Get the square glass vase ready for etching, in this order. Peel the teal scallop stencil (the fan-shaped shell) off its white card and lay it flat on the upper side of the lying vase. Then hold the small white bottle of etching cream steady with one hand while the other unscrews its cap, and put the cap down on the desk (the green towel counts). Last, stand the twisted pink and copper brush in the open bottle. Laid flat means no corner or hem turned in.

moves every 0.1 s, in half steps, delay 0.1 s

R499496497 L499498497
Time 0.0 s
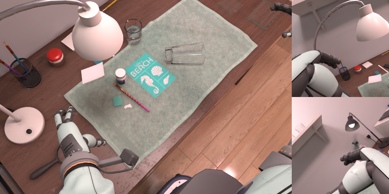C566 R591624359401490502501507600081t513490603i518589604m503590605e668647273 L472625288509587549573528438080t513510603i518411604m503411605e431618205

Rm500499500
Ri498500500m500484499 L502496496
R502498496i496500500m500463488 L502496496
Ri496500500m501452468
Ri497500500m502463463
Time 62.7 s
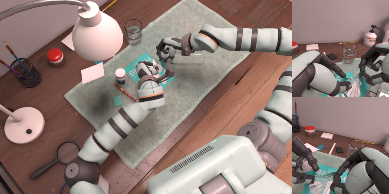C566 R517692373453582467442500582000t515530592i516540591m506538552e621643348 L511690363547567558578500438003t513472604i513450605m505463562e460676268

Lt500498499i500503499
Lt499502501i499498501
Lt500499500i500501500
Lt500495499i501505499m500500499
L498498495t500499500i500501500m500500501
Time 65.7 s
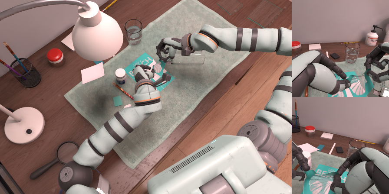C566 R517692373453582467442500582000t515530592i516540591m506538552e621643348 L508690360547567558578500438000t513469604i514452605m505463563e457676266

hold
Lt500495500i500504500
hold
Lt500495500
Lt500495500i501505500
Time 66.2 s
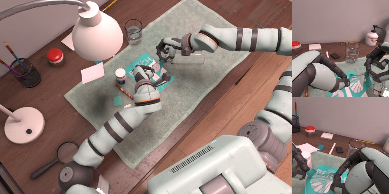C566 R517692373453582467442500582000t515530592i516540591m506538552e621643348 L508690360547567558578500438000t513467605i514454606m505463563e457676266

Lt500494499
Lt500493499i501506499
Lt500494499i501504499
Lt500492498i501507498m500500499
Lt501487496i502512496m500500497
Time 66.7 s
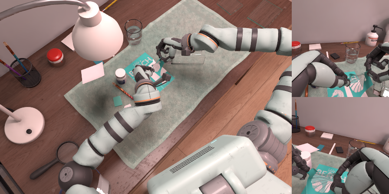C566 R517692373453582467442500582000t515530592i516540591m506538552e621643348 L508690360547567558578500438000t513466606i514455606m505463563e457676266

Lt501482494i502516494
Lm500500497
Lm500500497
hold
Lt503486495i498510495m500500497
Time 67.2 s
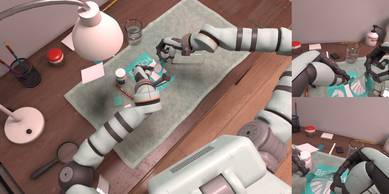C566 R517692373453582467442500582000t515530592i516540591m506538552e621643348 L508690360547567558578500438000t510460604i519461604m505463558e457676266

hold
hold
Li501510495m500500498
Li502510496
Lm500500498
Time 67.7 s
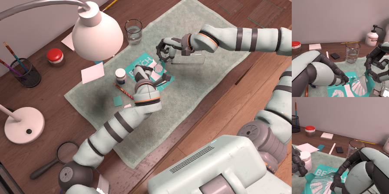C566 R517692373453582467442500582000t515530592i516540591m506538552e621643348 L508690360547567558578500438000t507460604i516462604m505462557e457676266

Lm500500498
hold
L498498495m500500498
hold
L499496493
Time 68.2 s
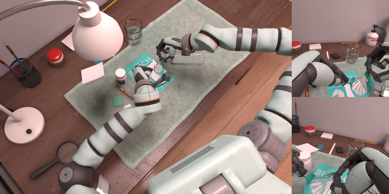C566 R517692373453582467442500582000t515530592i516540591m506538552e621643348 L508690359547567558578500438000t507460604i515462604m505461556e456676266

hold
hold
hold
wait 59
R506496501496508496500 L497496496500504500500t507489497i501508496
R514496507491518491500 L498494495500506500500t507500500i500498500m500501501
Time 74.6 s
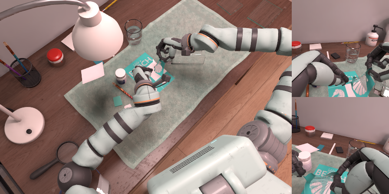C566 R517692373453582467442500582000t515530592i516540591m506538552e621643348 L508690359547567558578500438000t507460604i515462604m505461556e456676265

R520496510488524489500 L497494492502506501500t506515501i498484502m500502504
R522494509487526487500 L496494494502508501500t506520501i498478502
R523494512485528486500 L496494494500510500500t506521500m500501504
R523496512485528486500 L496492494500510500500i499488500m500501503
R523496512485528486500 L496492494500510500500t501506500
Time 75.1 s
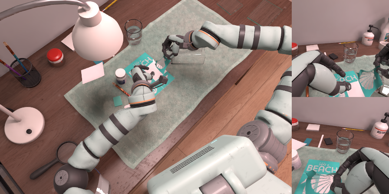C566 R522692377455583467462516591000t515530592i516540591m506538552e621641347 L507689358550567555573500432010t512476605i513444606m505463560e453676264

R525494513485528486500 L495492493500510500500
R525494513485528486500 L495492493500512500500t500501500
R523494512485528486500 L496494491500512500500
R523496512486528484500 L496494491500512500500
R523496512486528484500 L496492494500512500500
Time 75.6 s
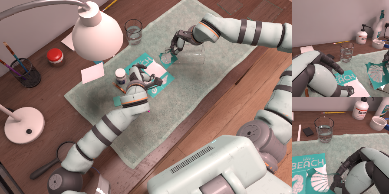C566 R528691381457584466491534594000t515530592i516540591m506538552e620641348 L506688357556567549566500425018t513482604i513439605m505464562e450675261

R523496512485528486500 L495492493500512500500
R525498513485528486500 L495492493500512500500
R527500513485528486500 L496492491500512500500
R526500515485528486500 L496494491500512500500
R526502515486528484500 L495494493501512498500e490492493
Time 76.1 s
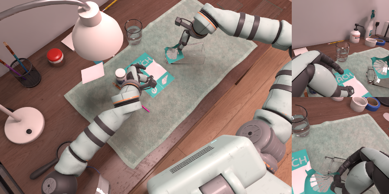C566 R535692385459584465522547586000t515530592i516540591m506538552e618644350 L505687355561567542557500418018t513482604i513439605m505464562e447674259

R527502513488528485500 L496492494501512498500
R529502514487528487500 L496492494500510500500
R529502514485528486500 L496492494500510500500
R530504515485528486500 L496494494500510500500
R528504516486528484500 L496496494500508500500
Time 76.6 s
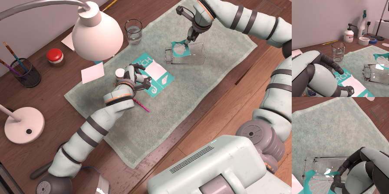C566 R543693390461584463550553568000t515531592i516540591m506538552e615646353 L504686354566567535547500412018t513482604i513439605m505464562e444672257

R528504516486526484500 L497494492500508500500
R527502513487524487500 L496494494500508500500
R521502511490522488500 L498494495502506501500
R517500506491518491500 L498494495500506500500
R510498503496510496500 L500496496500504500500
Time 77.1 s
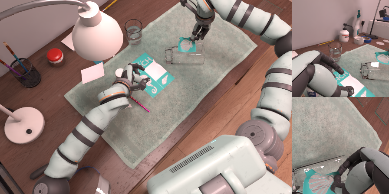C566 R550695395462584461571553545000t515531592i516540591m506538552e610648355 L503685353568567531541500409018t513482604i513439605m505464562e443671256

hold
hold
hold
R501502498500494500500
R501510498500490500500
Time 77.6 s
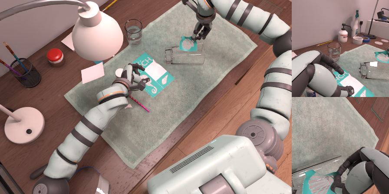C566 R552695395462584461574553541000t515531592i516540591m506538552e610648355 L503685353568567529539500408018t513482604i513439605m505464562e443671256

R502516496500488500500
R502516496498486499500
R502514496498488499500 L500496496
R501512498500490500500
R502510496
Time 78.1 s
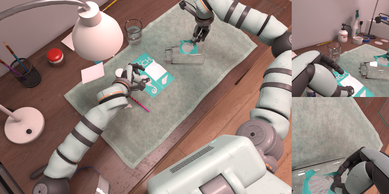C566 R552700395467584456570553548000t515531592i516540591m506538552e609650356 L503685353568567529539500408018t513482604i513439605m505464562e443671256

R502508496
hold
R501498498
hold
hold
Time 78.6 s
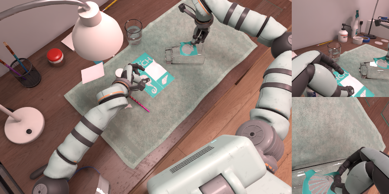C566 R552702395468584455568553550000t515531592i516540591m506538552e610650356 L503685353568567529539500408018t513482604i513439605m505464562e443671256

hold
Rt501506496i501498497m500500502
Rt500499498i499507500m500499506
Rt500494499i498513501m500498507
Rt500492499i498514501m499499507
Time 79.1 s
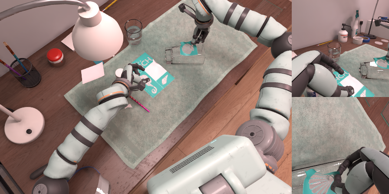C566 R552702395468584455568553550000t515531591i517542590m506537555e610650356 L503685353568567529539500408018t513482604i513439605m505464562e443671256

Rm499500505
Rt500497500i500504500
Ri500501500
Ri499501501
hold
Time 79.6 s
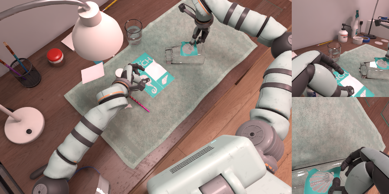C566 R552702395468584455568553550009t515524590i515555591m505536562e610650356 L503685353568567529539500408018t513482604i513439605m505464562e443671256

hold
R502494496
Ri500499500
R503492499
R504490502
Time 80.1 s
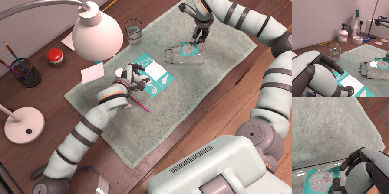C566 R552702395468584455568553550010t515524590i514555592m505536562e610650356 L503685353568567529539500408018t513482604i513439605m505464562e443671256

R504488502
R505484503
R506480505
R507476508
R509472509
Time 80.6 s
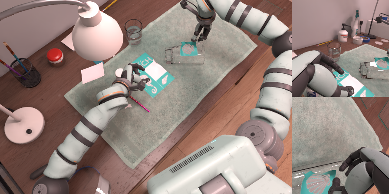C566 R554699397468584455568553550009t515524590i514555592m505536562e609649356 L503685353568567529539500408018t513482604i513439605m505464562e443671256

R511472510
R509476509
R504482504
R502490501
hold
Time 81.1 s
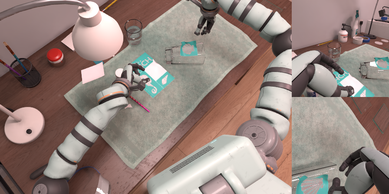C566 R556693400468584455568553550009t515524590i514555592m505536562e609647356 L503685353568567529539500408018t513482604i513439605m505464562e443671256

hold
Rt502502503i501498501m500499501
Rm500501503
Ri501498501m500501503
Rt501502503i501497501m500501503
Rt500503503m500501503
Rt500503502i501497501m500501503
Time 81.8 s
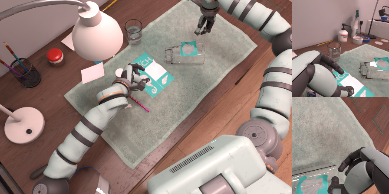C566 R556693400468584455568553550006t516526594i516552593m505537565e609647356 L503685353568567529539500408018t513482604i513439605m505464562e443671256

Rt500504502i501497501m500501503
Rt500504501m500501503
Rt500504501i501497500m500502503
Rt500504501m500502503
Rt501504501i501497500m500501503
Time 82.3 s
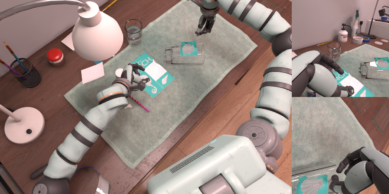C566 R556693400468584455568553550000t517531597i517548595m505538570e609647356 L503685353568567529539500408018t513482604i513439605m505464562e443671256

Rt500504501i500497500
R500496496502498501500t500502501m500500502
R496494491508490497500t500501501i500497500
R489494486514480494500t500500501m500500502
R484494483517476493500t500500501i500497500
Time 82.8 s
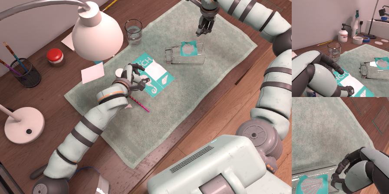C566 R556693400470585457567551554000t517534599i518545595m505539573e609647355 L503685353568567529539500408018t513482604i513439605m505464562e443671256

R484494483520474492500t500500501
R484494483522472491500t500500501i500497500m500499502
R483494480522472491500t500500501
R483494480520472492500
R485496481520472492500t499500501i499497500m500500502
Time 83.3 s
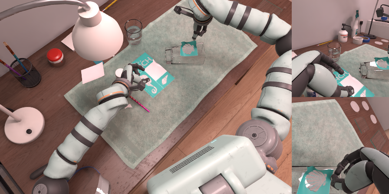C566 R551693396488594469553533578000t517533601i518543596m505539576e610645355 L503685353568567529539500408018t513482604i513439605m505464562e443671256

R487498482520472492500
R488498483520472492500
R490502484522472491500t499501501i500497500m500500502
R494506486522472491500t498500501
R497510487520474492500
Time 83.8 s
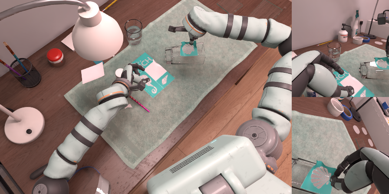C566 R548693393502599487531512594000t515532602i517541597m505538578e612644354 L503685353568567529539500408018t513482604i513439605m505464562e443671256

R501514489517476493500t498499501i500499500m500500502
R502522492514480494500t499498501
R501524494511486496500t499498501i500499501
R503516495i500500501m500500502
hold
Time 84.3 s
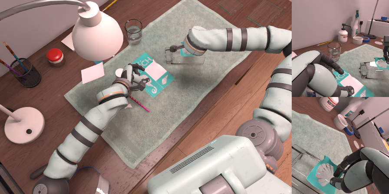C566 R548699391510599504511495599000t513529604i517539597m505538581e615645352 L503685353568567529539500408018t513482604i513439605m505464562e443671256

Ri500501501
Rm500500502
Ri500501501
Ri500501501
Ri500501501m500500502
R500494500i500501501
Ri500501501m500500502
R499496497i500501501m500500502
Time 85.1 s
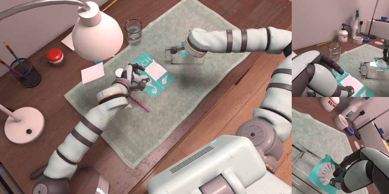C566 R548700391510599504511495599000t513529604i517541600m505538585e615645352 L503685353568567529539500408018t513482604i513439605m505464562e443671256

Ri500501501
Ri500501501m500501502
Ri500505502m499502503
Ri500505502m499503503
Ri500505502m500503503
Rm500502502
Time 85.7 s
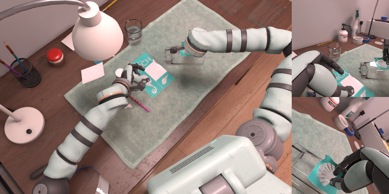C566 R548700391510599504511495599002t513529604i517546603m504540590e615645352 L503685353568567529539500408018t513482604i513439605m505464562e443671256

Ri500502501m500501502
Rm500501502
Ri500501501
Ri500501501m500501502
Ri500502501
Rm500501502
hold
Rm500501502
hold
Rm500501502
Re493490501
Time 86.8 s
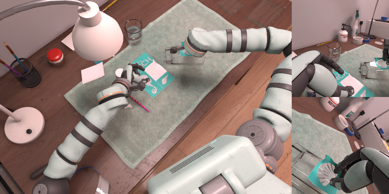C566 R548700391510599504511495599007t513529604i517551605m504544596e615645352 L503685353568567529539500408018t513482604i513439605m505464562e443671256

Rm500501502e491480500
Re491482500
Rm500501502e491482500
Re491484500
Rm500501502e488484501
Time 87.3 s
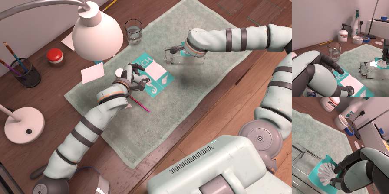C566 R548700391510599504511495599007t513529604i517551605m504546599e614640352 L503685353568567529539500408018t513482604i513439605m505464562e443671256

Rm500501502e488484501
Rm500501502e487482500
Rm500502502e485478499
hold
R502496496504500500500m500502502e485480499
